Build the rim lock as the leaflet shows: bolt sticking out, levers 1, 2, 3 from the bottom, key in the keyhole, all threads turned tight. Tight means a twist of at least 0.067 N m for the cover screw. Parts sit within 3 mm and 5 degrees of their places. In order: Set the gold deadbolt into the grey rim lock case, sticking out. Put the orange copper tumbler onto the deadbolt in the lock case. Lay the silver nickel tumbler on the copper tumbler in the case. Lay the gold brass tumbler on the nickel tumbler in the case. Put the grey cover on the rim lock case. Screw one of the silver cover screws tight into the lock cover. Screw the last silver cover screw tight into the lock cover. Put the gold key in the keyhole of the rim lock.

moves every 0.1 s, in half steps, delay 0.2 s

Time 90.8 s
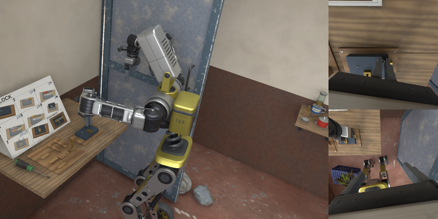C532 R483716673500600500528500596110e526676729 L430787641500600500573500569008e443709574

hold
hold
L500498500502500501510
L500498500502500501508
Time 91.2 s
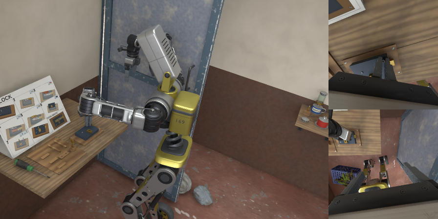C532 R483716673500600500528500596110e526676729 L430787641500600500585500552008e443709575

L500500500
hold
L500502500498492499500
L500500500498452499500
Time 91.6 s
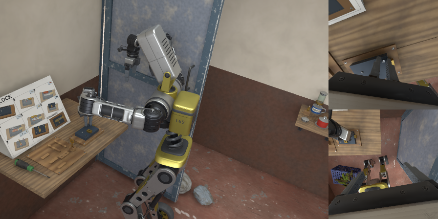C532 R483716673500600500528500596110e526676729 L429787641500600501585500552016e443709574

L500500500500408500500
L500500500500386500500
L500500500500380500500
L502500501500380500500
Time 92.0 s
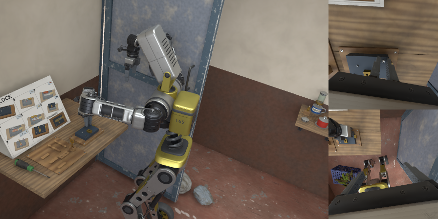C532 R483716673500600500528500596110e526676729 L429787642500600500554500584016e443709575

L502500501500382500500e501488507
L500500500500382500500
L500498500500380500500
L501500498500380500500
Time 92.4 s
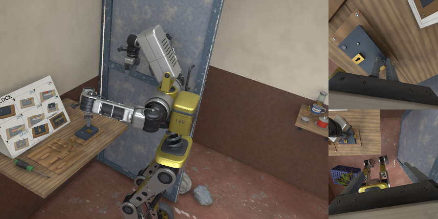C532 R483716673500600500528500596110e526676729 L430787642500600500469500595016e443707575

L500500500500380500500
L500500500500382500500
L500500500500382500500e502486505
L500500500500380500500
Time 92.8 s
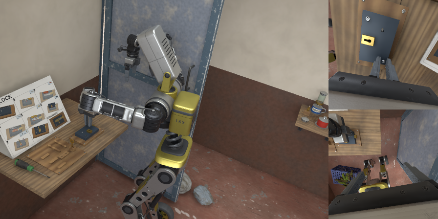C532 R483716673500600500528500596110e526676729 L430787642500600500407500536016e443706576

L500500500500380500500
L500500500500382500500
L500498500500382500500
L500500500500380500500e504484510
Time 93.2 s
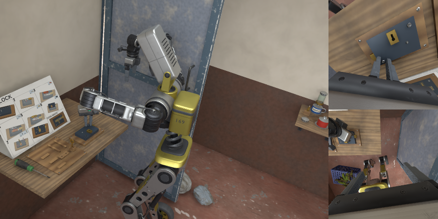C532 R483716673500600500528500596110e526676729 L430787641500600500413500451016e444703577

L500500500500380500500
L500500500500382500500
L500500500500382500500
L500500500500382500500
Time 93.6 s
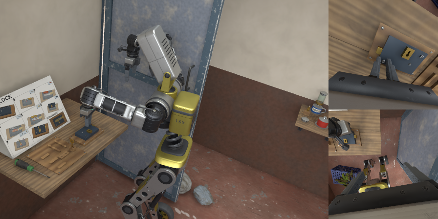C532 R483716674500600500528500596110e526676729 L430787642500600500482500402016e444700578

L500500500500380500500
L500500500500380500500e508480517
L500500500500390500500
L499498502500430500500
